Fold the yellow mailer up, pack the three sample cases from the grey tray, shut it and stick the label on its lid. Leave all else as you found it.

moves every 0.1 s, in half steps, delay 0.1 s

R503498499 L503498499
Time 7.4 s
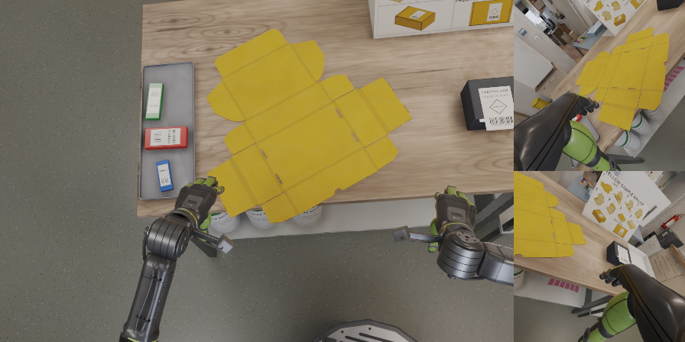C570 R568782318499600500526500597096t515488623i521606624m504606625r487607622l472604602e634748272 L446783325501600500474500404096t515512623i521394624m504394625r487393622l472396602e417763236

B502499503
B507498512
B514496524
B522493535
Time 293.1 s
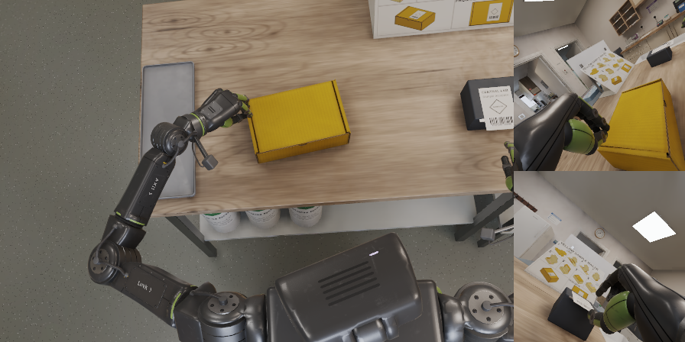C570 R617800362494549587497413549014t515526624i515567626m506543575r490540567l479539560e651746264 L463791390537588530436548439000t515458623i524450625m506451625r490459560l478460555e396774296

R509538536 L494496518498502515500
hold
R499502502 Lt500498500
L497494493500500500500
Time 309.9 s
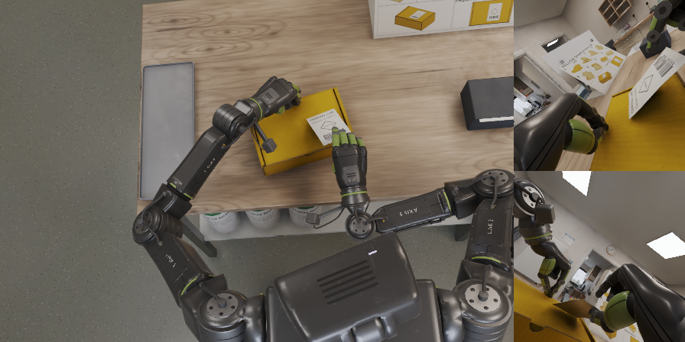C570 R522792374488547588494412546010t515529624i515564625m507543574r490540566l479539560e604779330 L492805402531591529433543440000t517452620i523448626m508452623r490457557l478458551e416782315

R597480520e597454462 Lt502478487i497516492m496511494r500499498l500499498
R600478520e593450453 Lt500486492i497511496m496507497r500499498
R594480518e584452448 Lt499494496i501508498m496503500r500499498l500499498
R558486511 L499504497t499503499i504504499m498499501r499499498l500499498
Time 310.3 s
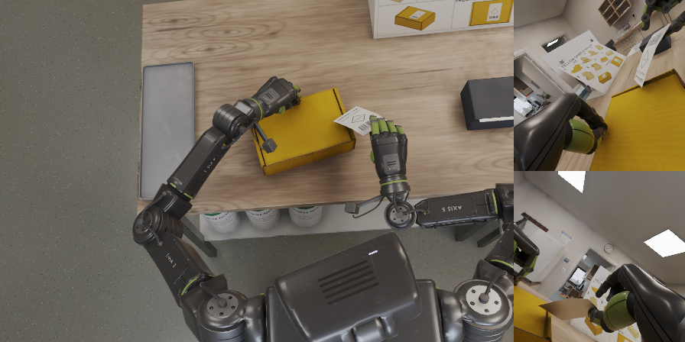C570 R544787379488546588494411546010t515529624i515564625m507543574r490540566l479539560e625768320 L492805402532591528433542440000t515451619i524448626m503453623r490456554l478457549e416782315

R521494503 Lt499508502i501500500m502496503r499500500l500501500
Rt500499500 Lt499507501r500501502l501502503
Lr500502504l501502504
Lm500496502r500502504l501501504
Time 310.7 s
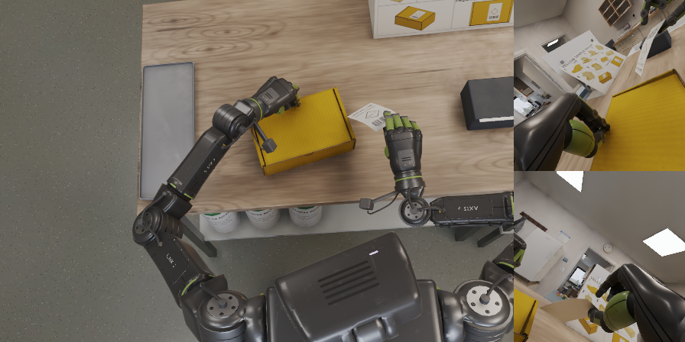C570 R546787379488546588494411546011t515528624i515564625m507543574r490540566l479539560e627767318 L492805402532590529433543440000t515457620i525450626m505452624r490457556l478459551e416782315

Lr500501503l501501503
L501504498r500500502
R498500499 Lt500490497i498505498m499503499r500500502
Rt499500500 Lt502476489i496512494m499510494r500500501
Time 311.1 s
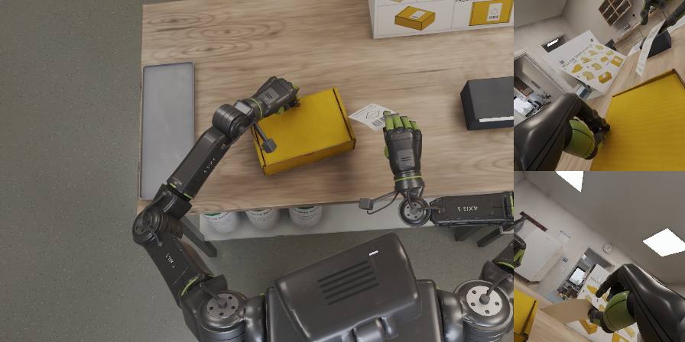C570 R546787379488546588494411546011t515528624i515564625m507543574r490540566l479539560e627767318 L492805402531591529433542440000t515457620i524451625m504452624r490458560l479460554e416782315

Lt504468483i495516491m499514491r500500498l500499499
Ll500499498
Lt504470483i495515491r500499497
R501492498 L502498497t504470483i496518491m496514491r500499498l500499498
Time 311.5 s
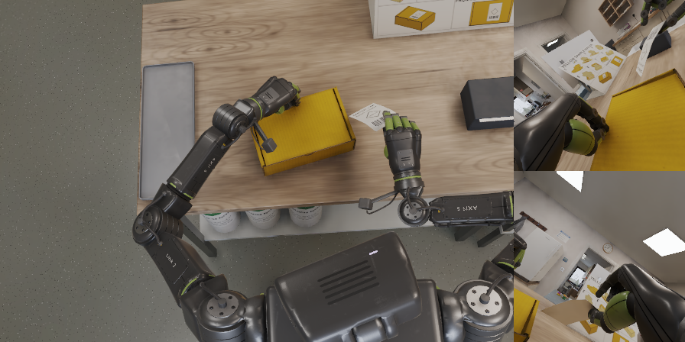C570 R546787380488546588494411546011t514528624i515564625m507543574r490540566l479539560e627767319 L492805402531591529433542440000t516453620i522450625m507452624r490458558l478459553e416782315

R501482498t501501500 L502488497r500499498
R498472499 L501476498
R494470499498502499500 L499470497t503477487i497516492m497512492r500499498l500499498
R475476504500506500500 L493472491500504500500t501485492i498512495m497508496r500499498
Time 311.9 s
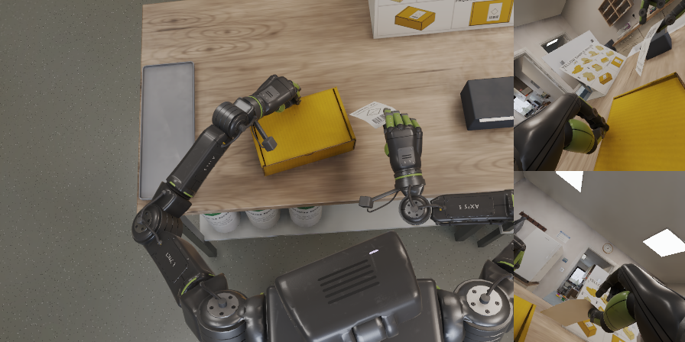C570 R546782380489547587494412547010t515528624i515564625m507543574r490540566l479539560e627766319 L492802402531591528432542439000t516453621i522449626m507451624r490457556l478458551e415781315

R436488511500514500500e420522564 L483480485500510500500t500493496i501508497m497504498r500499498l500499498
R405496518500520500500e378536581 L475486480500514500500t500502499i503504499m499500500r499499498l500499498
R393498520501522498500e359540572 L473488479500516500500t499508502i500499501m502497502r499499500l500501500
R394498518501522498500e357538553 L473486479500516500500r500501502l501502503
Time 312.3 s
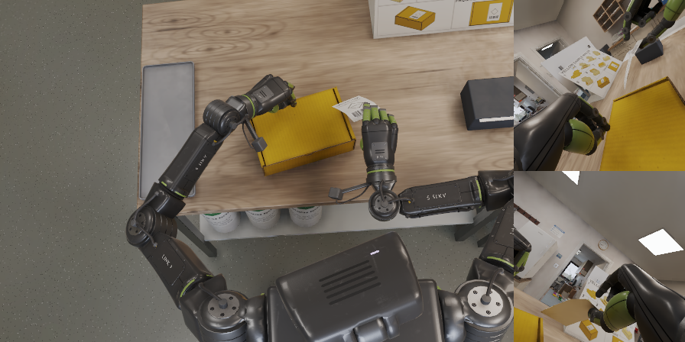C570 R528781384500547588500412547010t515529624i515564625m507543574r490540566l479539560e604772334 L488798398533591525427542446000t515454620i525449626m504452624r490456554l477457548e412779313

R398498516500522500500t500499500e361550527 L477486477500514500500r500502504l501502504
R406502509502518501500e374562500 L479486476500514500500t499503501r500502504l501501504
R419510496502510501500e396564483 L478486478498516499500r500501503l501501503
R428514488500504500500e417560472 L480488479498514499500
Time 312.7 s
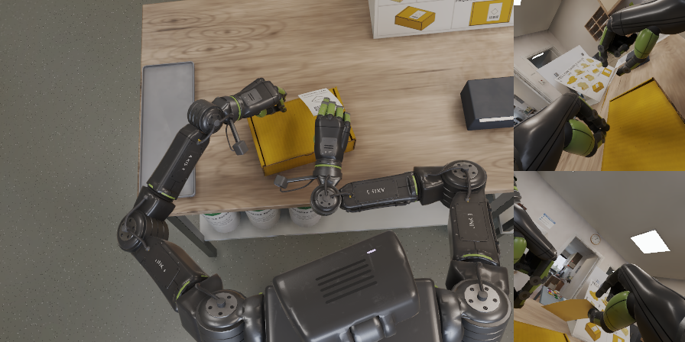C570 R508783386512547587507412547011t515528624i515564625m507543574r490540566l479539560e577784335 L482796394536591521421542455000t514457621i524450626m504450625r490458559l478459553e409778311

R440518483e435552468 L481490482500512500500r500500501
R458518484502500501500e456532476 L488490486500510500500i501500500m501500500r500500501
R483516493 L495496492t499501501i501500500
R499516497t500501500 L504498498i499500500l500500501
